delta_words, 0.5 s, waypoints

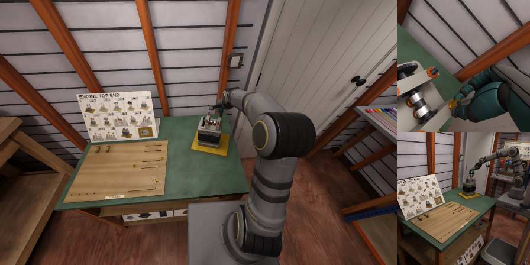R 114 518 572, 0 100 -1, -3 1 100, 1, tips 9 30 105, 16 49 106, 6 38 59. Base. Camera 746, 0 76 65, 100 0 0

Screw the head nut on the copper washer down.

R right 0 open 7t505495500i497506500m500500499 B500500500
